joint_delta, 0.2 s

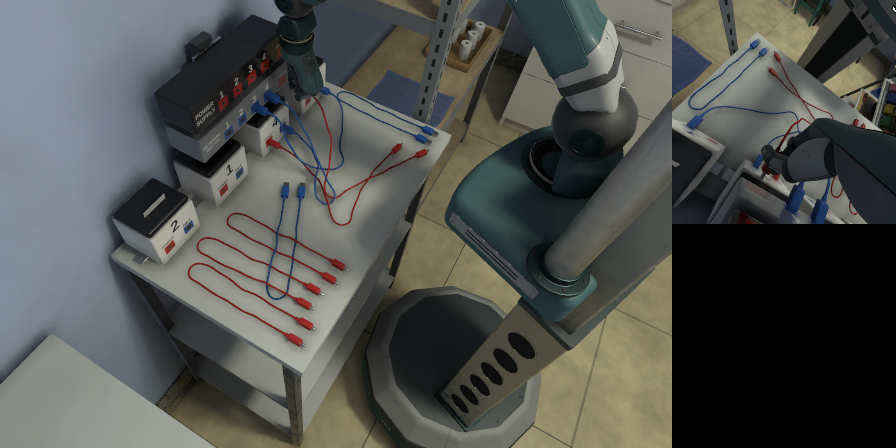R joints -25 36 95 49 -168, 567 212 165, 58 13 -80, -78 -18 -60, 0, tips 47 53 114, 21 43 118, 5 40 64. Torso joints 714. Base. Camera -109 656 841, 42 -38 -82, -61 -79 5

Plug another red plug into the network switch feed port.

R500510483503500500t488500503i500501501m500500501 B500500500
